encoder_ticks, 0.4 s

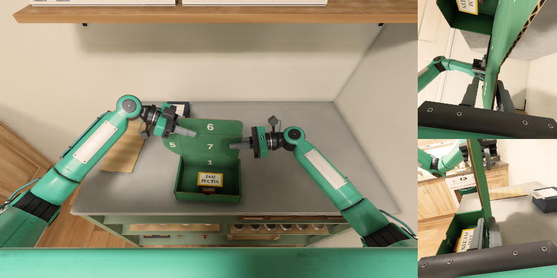R joints 20 33 -31 96 110 -61 104, 547 -89 1032, 5 97 -22, 100 -5 1, 7. L joints 34 33 -37 101 99 -68 124, 555 54 1108, -5 -91 -42, 100 -5 0, 30. Torso joints 808. Base. Head 0 52. Camera 131 0 1593, 62 0 -79, 0 -100 0
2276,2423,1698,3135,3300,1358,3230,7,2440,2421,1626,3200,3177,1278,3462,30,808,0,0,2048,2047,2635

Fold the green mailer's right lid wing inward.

2274,2424,1699,3139,3297,1364,3232,0,2424,2461,1658,3192,3221,1252,3423,30,808,0,0,2048,2047,2635
